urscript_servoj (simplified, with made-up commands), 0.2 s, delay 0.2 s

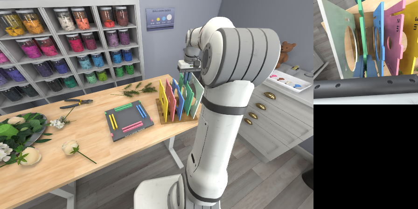R joints 14 14 90 0 76 -13, 548 -121 214, 0 0 -100, 1 100 0, 5. Torso joints 466. Camera 5 137 580, 72 -12 -69, -16 -99 0
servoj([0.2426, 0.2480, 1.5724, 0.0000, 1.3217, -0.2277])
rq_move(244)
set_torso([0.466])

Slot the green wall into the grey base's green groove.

servoj([0.2422, 0.2451, 1.3163, -0.0002, 1.5803, -0.1085])
rq_move(254)
